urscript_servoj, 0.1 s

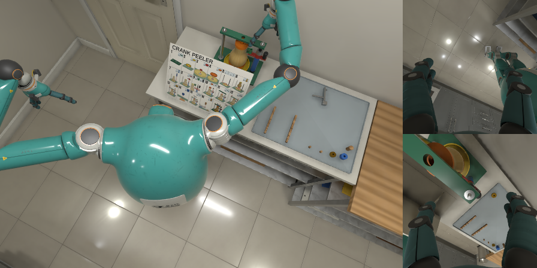R joints 93 86 -62 67 -83 109 -101, 470 -517 280, 0 0 -100, 26 -97 0, 126, tips 0 -75 146, 12 74 147, -12 74 147. L joints 105 127 -70 127 -60 103 -63, 232 430 277, 0 0 -100, 0 -100 0, 126, tips 0 75 145, 12 -74 147, -12 -74 147. Torso joints 477. Base. Camera -232 -150 1131, 30 -3 -95, -9 -100 0
servoj([1.6309, 1.5056, -1.0850, 1.1656, -1.4480, 1.9075, -1.7564]) # right
rq_move(0) # right
set_thumb([0.000, -0.075, 0.146]) # right
set_index([0.012, 0.074, 0.147]) # right
set_middle([-0.012, 0.074, 0.147]) # right
servoj([1.8240, 2.2188, -1.2283, 2.2192, -1.0448, 1.8053, -1.0990]) # left
rq_move(0) # left
set_thumb([0.000, 0.075, 0.145]) # left
set_index([0.012, -0.074, 0.147]) # left
set_middle([-0.012, -0.074, 0.147]) # left
set_torso([0.477])
set_base([0.000, 0.000, 0.0000])

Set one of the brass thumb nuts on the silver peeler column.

servoj([1.5984, 1.5682, -1.0720, 1.2564, -1.4129, 1.8936, -1.7430]) # right
rq_move(34) # right
set_thumb([0.000, -0.063, 0.146]) # right
set_index([0.012, 0.062, 0.147]) # right
set_middle([-0.012, 0.062, 0.147]) # right
servoj([1.8247, 2.2205, -1.2275, 2.2210, -1.0439, 1.8058, -1.0985]) # left
